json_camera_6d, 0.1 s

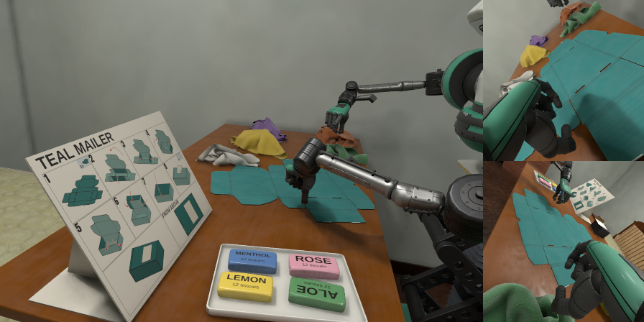R 391 -108 1378, -17 98 14, -57 2 -82, 18, tips 17 24 106, 17 70 107, 6 43 74, -10 40 66, -21 39 60. L 177 101 964, -3 86 51, -9 51 -86, 18, tips 16 -24 107, 17 -70 108, 6 -44 74, -10 -40 66, -21 -39 60. Base. Camera 434, 5 -95 -32
{"right": {"position": [0.391, -0.108, 1.378], "rotation": [0.801, 0.216, -0.558, -0.575, 0.016, -0.818], "gripper": 0.018, "thumb": [0.017, 0.024, 0.106], "index": [0.017, 0.070, 0.107], "middle": [0.006, 0.043, 0.074], "ring": [-0.010, 0.040, 0.066], "little": [-0.021, 0.039, 0.060]}, "left": {"position": [0.177, 0.101, 0.964], "rotation": [0.995, 0.073, -0.065, -0.093, 0.507, -0.857], "gripper": 0.018, "thumb": [0.016, -0.024, 0.107], "index": [0.017, -0.070, 0.108], "middle": [0.006, -0.044, 0.074], "ring": [-0.010, -0.040, 0.066], "little": [-0.021, -0.039, 0.060]}, "base": [0.000, 0.000, 0.000]}

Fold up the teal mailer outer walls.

{"right": {"position": [0.365, -0.105, 1.341], "rotation": [0.843, 0.193, -0.503, -0.515, 0.013, -0.857], "gripper": 0.018, "thumb": [0.017, 0.024, 0.106], "index": [0.017, 0.070, 0.108], "middle": [0.006, 0.044, 0.074], "ring": [-0.010, 0.040, 0.066], "little": [-0.021, 0.039, 0.059]}, "left": {"position": [0.176, 0.100, 0.964], "rotation": [0.995, 0.073, -0.065, -0.093, 0.507, -0.857], "gripper": 0.018, "thumb": [0.017, -0.024, 0.107], "index": [0.016, -0.070, 0.108], "middle": [0.006, -0.043, 0.074], "ring": [-0.010, -0.040, 0.066], "little": [-0.021, -0.039, 0.060]}, "base": [0.000, 0.000, 0.000]}
